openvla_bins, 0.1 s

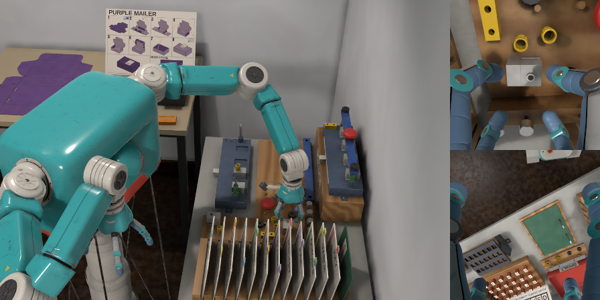R -246 219 1309, 0 78 62, 98 -12 16, 126, tips 0 -73 123, 72 0 123, 0 72 123, -72 0 123. L 207 204 1854, 0 79 62, -61 -49 62, 57, tips 0 35 123, 35 0 123, 0 -35 123, -35 0 123. Base. Camera 1388, 1 -78 -62

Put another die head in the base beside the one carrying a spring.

128 128 128 128 128 128 255 128 128 128 128 128 128 128 128 128 128 128 128 128 135 134 128 128 128 115 128 128 128 128 128 128 128 128 128 128 128 128 128 128 128
